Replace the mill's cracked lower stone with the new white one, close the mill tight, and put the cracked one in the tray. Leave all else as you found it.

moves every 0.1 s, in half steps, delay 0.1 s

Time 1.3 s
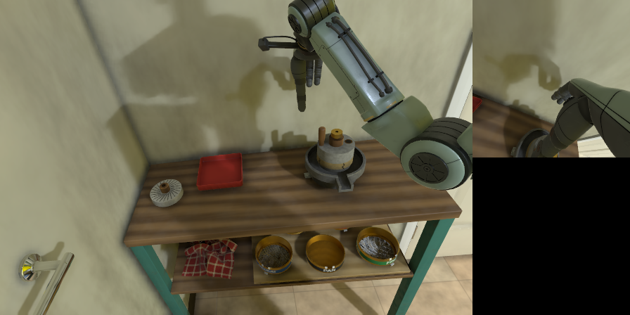C538 R529594429500600500520500598115t519487648i527625649m505626650r484626645e573587346

hold
R502500501
R505500505 B499500502
R506500507 B498500503
R504498509500502500500 B496500505
R507498513 B495500507
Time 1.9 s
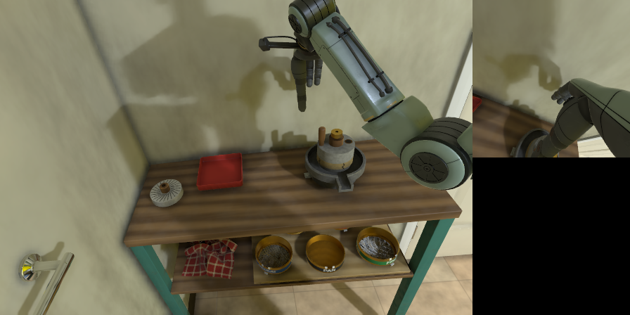C538 R529594429500600500519500598115t519487648i527625649m505626650r484626645e573586346

R512498515 B494500508
R516500521500502500500 B493500509
R521500526500504500500 B492500511
R524500529500504500500 B491500512
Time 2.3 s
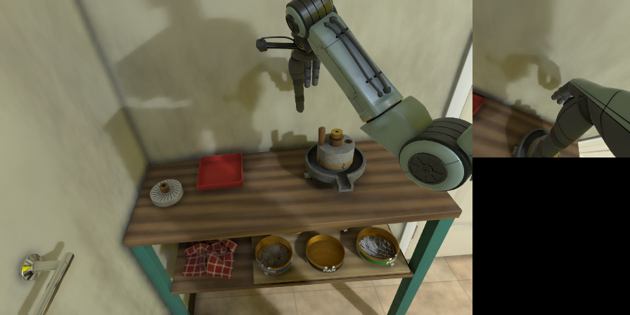C538 R527594428500600500519500598115t519487648i527625649m505626650r484626645e572585345

R525500531500504500500 B490500513
R530500536502504499500 B489500515
R533498539502506499500 B489500516
R536498542500506500500 B488500517
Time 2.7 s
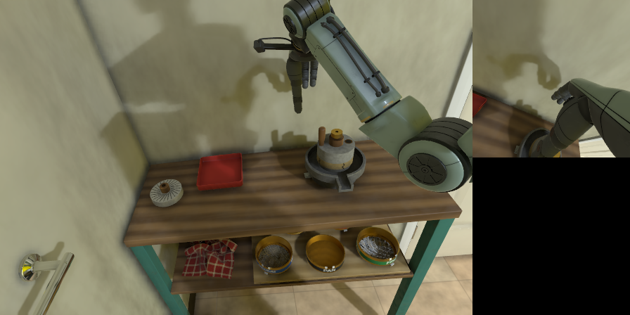C538 R526594428500600499518501598115t519487648i527625649m505626650r484626645e570584342

R539500546500506500500 B487500518
R541500547500506500500 B486500519
R544498549502508501500 B485500519
R545498552502508501500 B485500520
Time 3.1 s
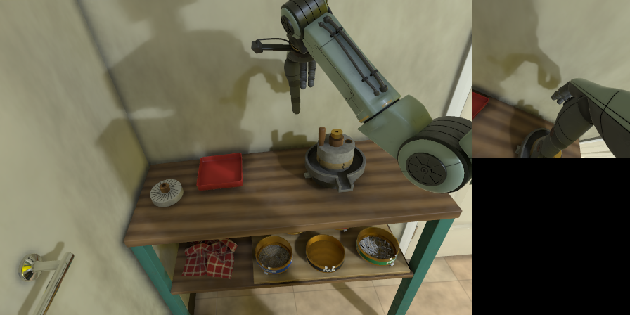C538 R524594427500600499517501599115t519487648i527625649m505626650r484626645e569581340

R547500554500508500500 B485500521
R548500558500508500500 B484500522
R550500557502508499500 B484500522
R552498557502508499500 B484500523
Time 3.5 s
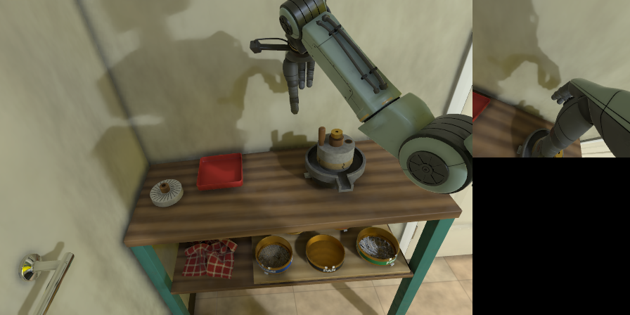C538 R523594427500600499517501599115t519487648i527625649m505626650r484626645e567578337

R552500559500508500500 B483500523
R555500560500510500500 B483500523
R555500560502510499500 B483500523
R555498562502508499500 B483499523
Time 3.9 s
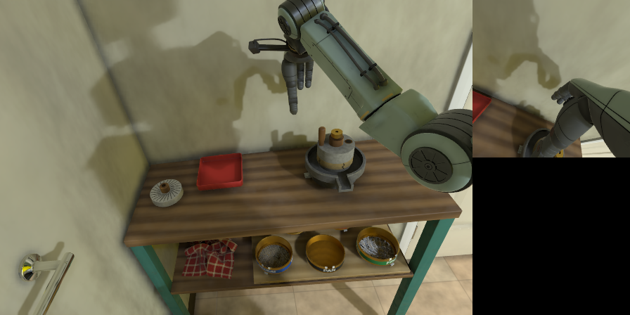C538 R523594427500600499517501599115t519487648i527625649m505626650r484626645e566574333

R555498562502508499500 B483499522
R555498560502510499500 B484500521
R559500561502510499500 B484500520
R557500560501510502500 B485500521
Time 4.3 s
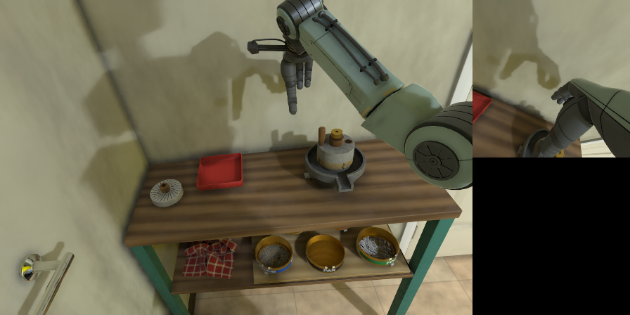C538 R522594427500600499517500599115t519487648i527625649m505626650r484626645e565569330

R551500555501508502500 B485500521
R547498552502508499500 B485500520
R548500549502508499500 B486500519
R548498549502508499500 B487500518
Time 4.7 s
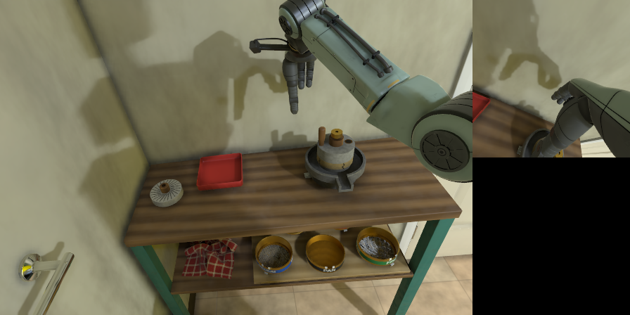C538 R523594427500600499517501599115t519487648i527625649m505626650r484626645e565563327

R548500549500508500500 B488500517
R546500548500508500500 B488500516
R542500543502506499500 B489500514
R541498539502506499500 B490500513
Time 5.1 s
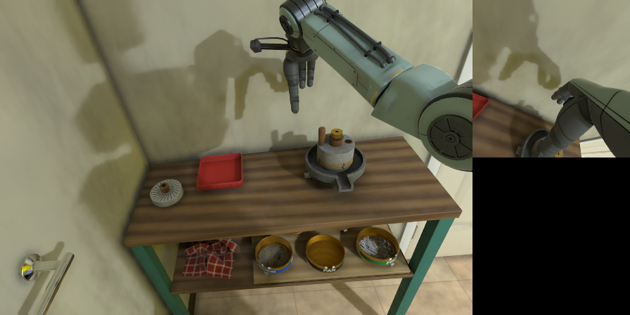C538 R524594428500600499518501598115t519487648i527625649m505626650r484626645e565557326

R538500534500506500500 B491500512
R533500533501506502500 B492500511
R530502529 B493500509
R529498525502504499500 B494500507
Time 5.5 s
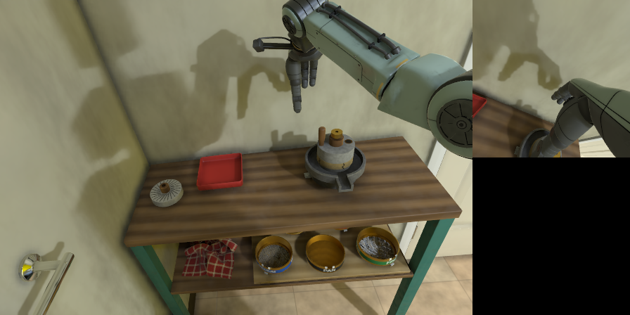C538 R525594428500600499518501598115t519487648i527625649m505626650r484626645e566551324

R526498520502506499500 B495500506
R521500515500504500500 B497500505
R516500512500502500500 B498500503
R513500511
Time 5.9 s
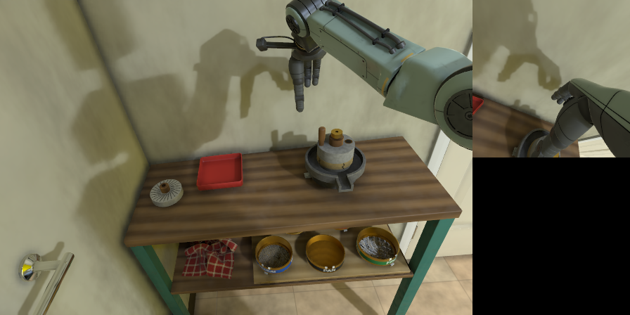C538 R527594429500600500519500598115t519487648i527625649m505626650r484626645e567548324

R509502502 B500500500
R504500493 B501500501
R502500493 B502500502
R505498497500502500500 B502500503
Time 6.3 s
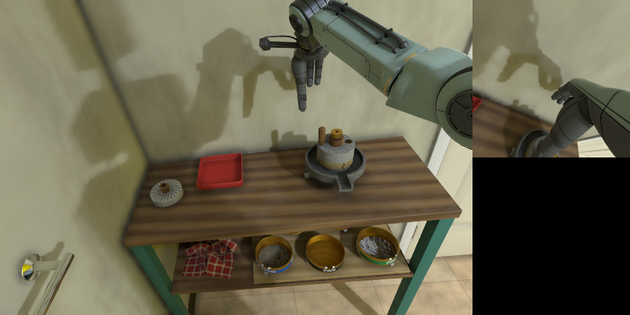C538 R529594429500600500519500598115t519487648i527625649m505626650r484626645e568550324

R509502496 B503500504
R513502495 B505500506
R515500496500502500500 B506500507
R520500497 B506500508
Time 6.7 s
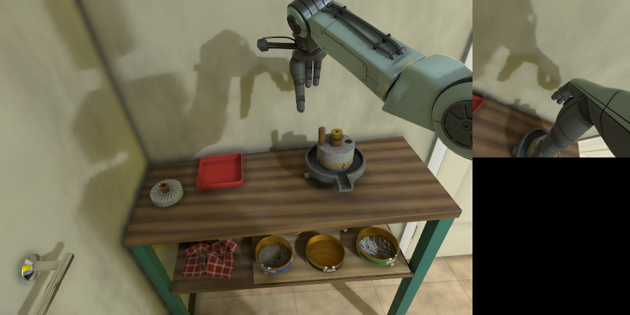C538 R527594428500600500519500598115t519487648i527625649m505626650r484626645e567553324

R525502493499502498500 B507500509
R528500495500504500500 B508500511
R532498496500504500500 B509500512
R536500495499504498500 B510500512
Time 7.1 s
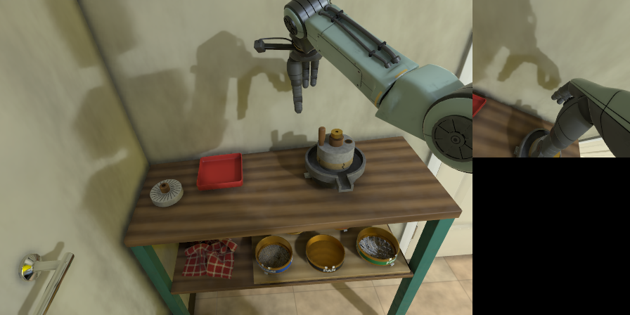C538 R526594428500600500518500598115t519487648i527625649m505626650r484626645e565557324

R538500496500504500500 B510500513
R542502495498504501500 B511500514
R546500494500506500500 B512500516
R548500494499506498500 B513500516
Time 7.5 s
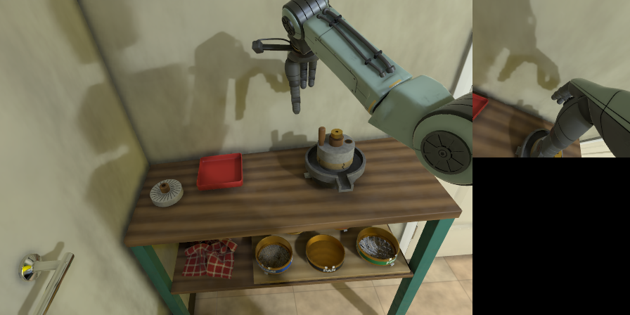C538 R524594427500600500517500598115t519487648i527625649m505626650r484626645e564563325

R550502495499506498500 B513500517
R555500496500506500500 B513500518
R557500496498506501500 B514500519
R561500495498508501500 B515500519
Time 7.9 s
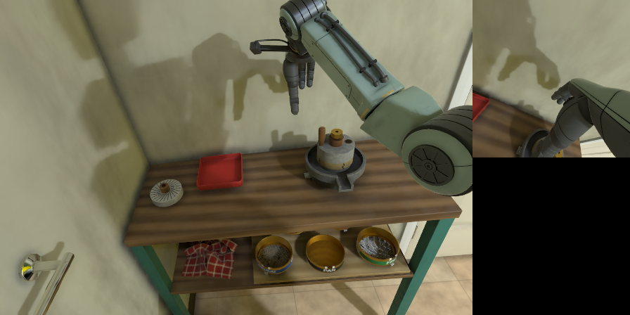C538 R523594427500600501517500599115t519487648i527625649m505626650r484626645e562569327

R563500494499508498500 B515500520
R563500496499508498500 B515500521
R565500495499508498500 B516500521
R567500495500508500500 B516500521
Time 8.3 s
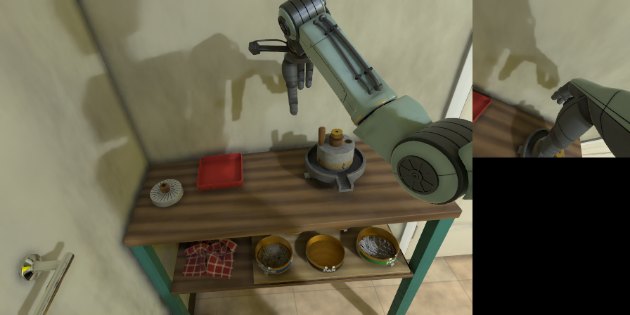C538 R523594426500600500517500599115t519487648i527625649m505626650r484626645e560575328

R569502496498508501500 B516500522
R569500496498508499500 B517500522
R571500496499508498500 B517500522
R572500498500508500500 B517500522
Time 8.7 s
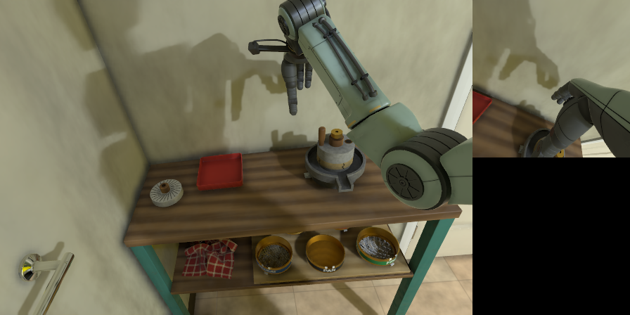C538 R522594426499600500516500599115t519487648i527625649m505626650r484626645e558580331

R571502496500508500500 B517500523
R571498496499508498500 B517500523
R571500496499508498500 B517500523
R572500498500510500500 B517500522
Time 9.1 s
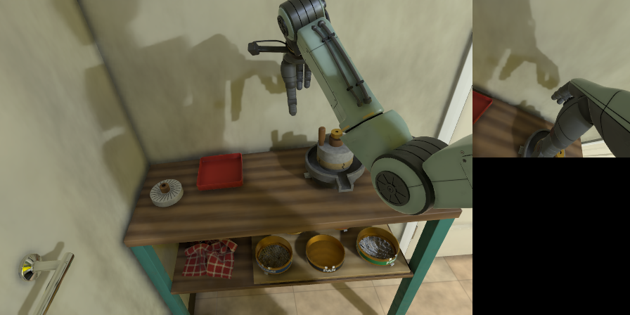C538 R522594426500600500515500599115t519487648i527625649m505626650r484626645e556585333

R574502499498510501500 B517500522
R574500497498508499500 B516500522
R572500498499508498500 B516500522
R569498496500510500500 B516500521
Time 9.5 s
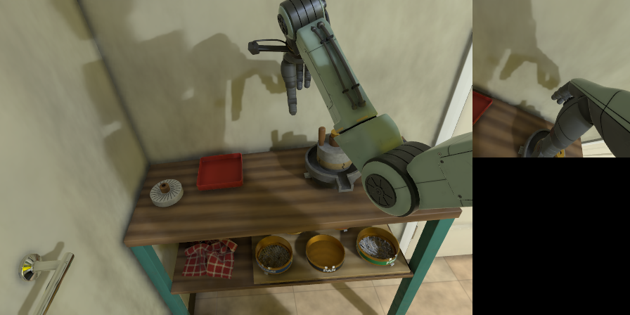C538 R522594426500600500516500599115t519487648i527625649m505626650r484626645e553589335

R569500496500508500500 B516500520
R568500499499508498500 B515500520
R566500499499508498500 B515500520
R564500498499508498500 B515500519
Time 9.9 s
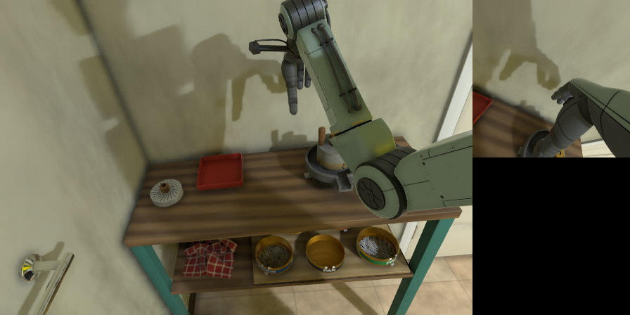C538 R522594427499600500516500599115t519487648i527625649m505626650r484626645e551592337

R562500498500508500500 B514500518
R560500499500508500500 B513500517
R560500499499508498500 B512500517
R556498500499506498500 B512500516
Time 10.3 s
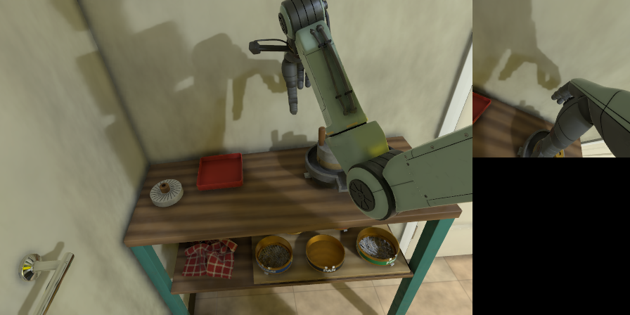C538 R523594427500600500516500599115t519487648i527625649m505626650r484626645e549594338

R551500499500506500500 B511500515
R549500500500506500500 B511500513
R548500500500506500500 B510500512
R544500501500506500500 B509500512
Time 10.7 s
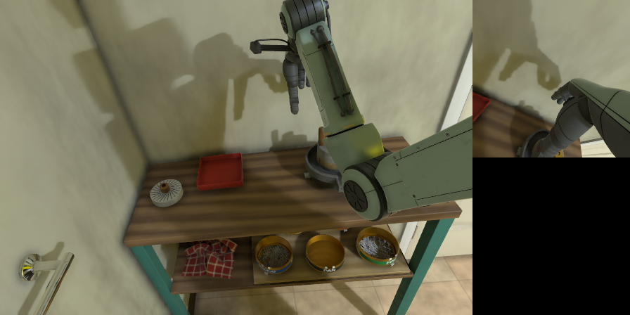C538 R523594428500600500516500599115t519487648i527625649m505626650r484626645e547596339

R539500500499506498500 B508500511
R537498499499504498500 B508500509
R535500499500504500500 B507500508
R529502501498504501500 B506500508
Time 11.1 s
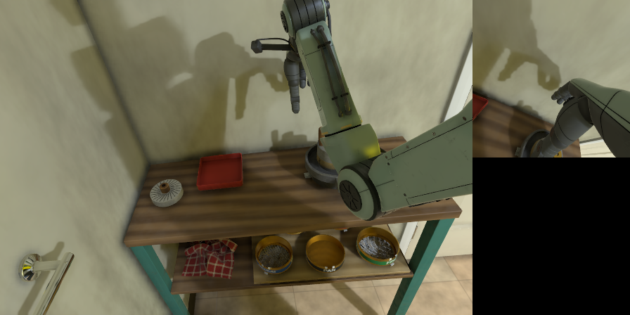C538 R524594428500600500517500599115t519487648i527625649m505626650r484626645e545597340

R525500502498504501500 B504500506
R521498503500504500500 B504500504
R519500501 B503500503
R515500500500502500500 B502500503
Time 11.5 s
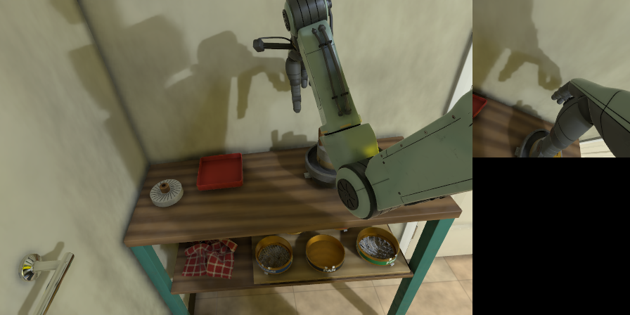C538 R525594429500600500518500598115t519487648i527625649m505626650r484626645e545597341

R511500501
R507498502
R507498502500502500500
hold
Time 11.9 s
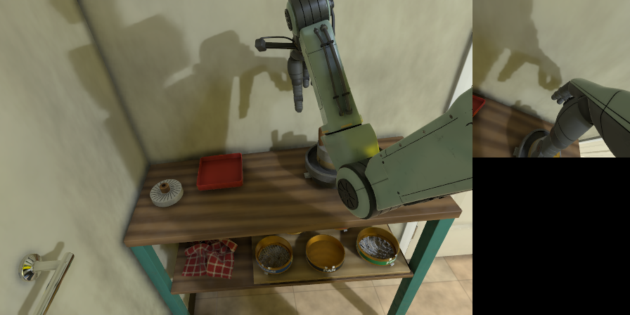C538 R527594429500600500518501598115t519487648i527625649m505626650r484626645e545598342

hold
hold
Rm500499500
Ri498500500m500486501r500492501
Ri495500500m501449485r500462497
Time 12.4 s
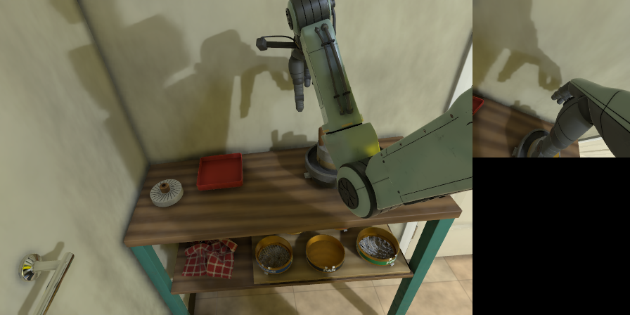C538 R527594429500600500519501598115t519487648i527625649m505626650r484626645e545598342

Ri493500499m502432456r502428468
Rm502448447r502436444
Rm502478461r504466441
hold
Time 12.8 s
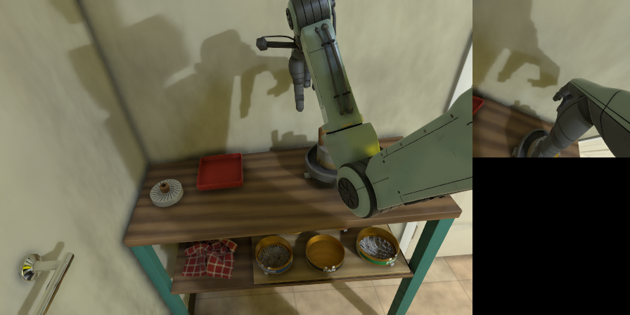C538 R527594429500600500519501598085t519487648i521625648m507557610r485555615e545598342

Rm500498492r500499487
Rm500500494
hold
Rt500501500i500495501r500500499
